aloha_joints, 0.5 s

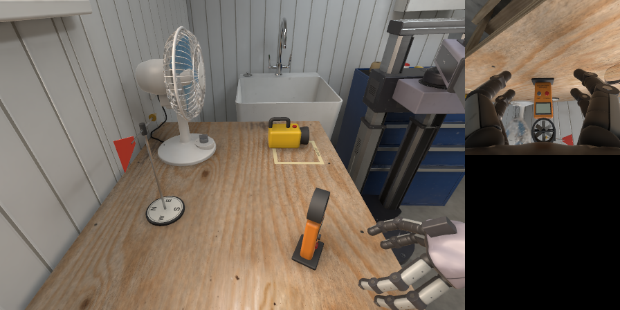R joints 27 226 218 -39 -91 1, 802 -553 918, -30 -56 -77, 88 -47 -1, 101, tips 18 -58 147, 18 59 147, -18 58 147, -18 -58 147. Torso joints 778. Camera 1059 -781 1314, -83 -7 -55, -6 100 -4
[0.467, 0.226, 0.218, -0.687, -1.587, 0.012, 0.80, 0.018, -0.058, 0.147, 0.018, 0.059, 0.147, -0.018, 0.058, 0.147, -0.018, -0.058, 0.147, 0.778]

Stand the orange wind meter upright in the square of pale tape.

[0.468, 0.226, 0.218, -0.686, -1.586, 0.011, 0.80, 0.018, -0.058, 0.147, 0.018, 0.059, 0.147, -0.018, 0.059, 0.147, -0.018, -0.058, 0.147, 0.796]
